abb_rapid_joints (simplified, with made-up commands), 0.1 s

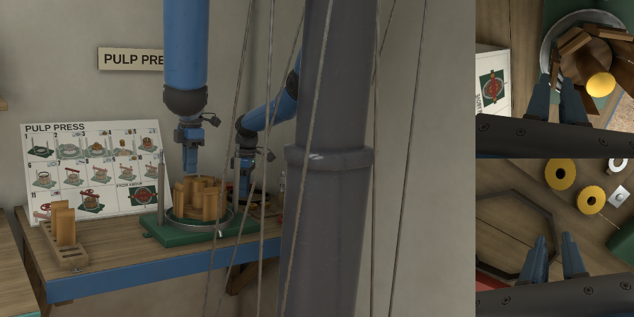R joints 2 19 47 0 -67 -45, 510 -226 784, -1 1 -100, -68 73 1, 22. L joints -29 12 81 0 -92 115, 453 5 903, 0 0 -100, -100 8 0, 18. Torso joints 835. Base. Camera -804 650 1270, 82 -53 -23, -53 -85 5
T_ROB_R: MoveAbsJ [1.6,19.3,47.0,0.4,-66.7,-44.7], v10, fine, tool0;
T_ROB_R: g_MoveTo 21.8;
T_ROB_L: MoveAbsJ [-29.4,11.5,80.7,0.0,-92.0,114.7], v10, fine, tool0;
T_ROB_L: g_MoveTo 17.7;
Set_torso [835.2];
Set_base [0.0,0.0,0.0];

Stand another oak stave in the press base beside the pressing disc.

T_ROB_R: MoveAbsJ [1.5,19.3,47.1,0.4,-66.7,-44.6], v10, fine, tool0;
T_ROB_L: MoveAbsJ [-25.7,9.1,86.3,0.2,-95.5,97.0], v300, fine, tool0;
